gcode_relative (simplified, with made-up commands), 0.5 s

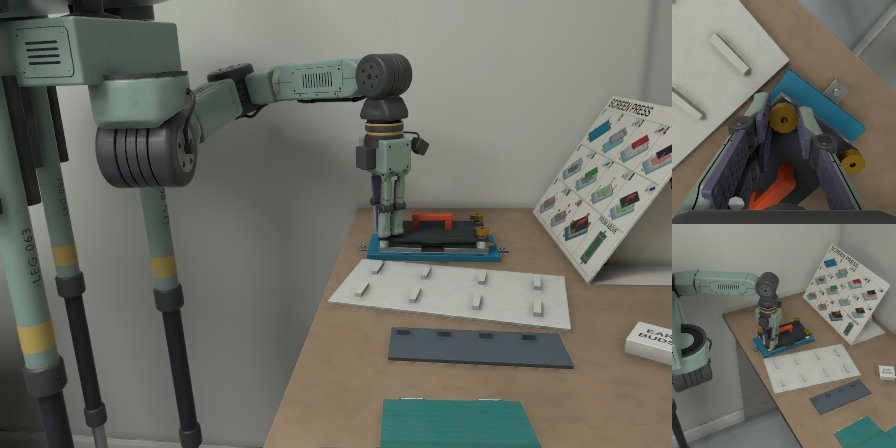R 505 240 64, 0 0 -100, -76 65 0, 23. Base. Camera 762 -627 339, -36 89 -29, 93 36 -4

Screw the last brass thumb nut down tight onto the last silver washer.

G91 G1 X0.8 Y-0.2 Z-0.2 A0.1 B-0.6 C-59.7 S14.6
